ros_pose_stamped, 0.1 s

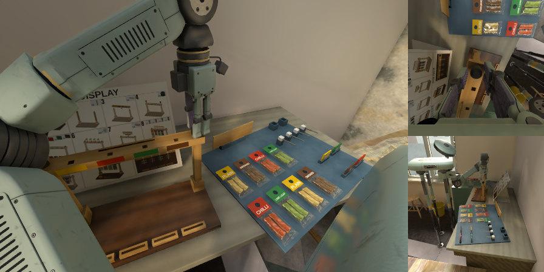R 517 -278 261, 0 -1 -100, -100 9 0, 33. Base. Head -40 36. Camera 223 -56 494, 62 -52 -59, -64 -76 0
pose: {position: {x: 0.5168, y: -0.2783, z: 0.2609}, orientation: {x: 0.676, y: -0.737, z: 0.003, w: 0.003}}
gripper: {position: 0.0331}
base: {forward: 0.0000, left: 0.0000, turn_left: 0.000}
head: {pan: -0.701, tilt: 0.628}

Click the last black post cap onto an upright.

pose: {position: {x: 0.5150, y: -0.2780, z: 0.2720}, orientation: {x: 0.675, y: -0.737, z: 0.003, w: 0.003}}
base: {forward: -0.0001, left: -0.0001, turn_left: 0.000}
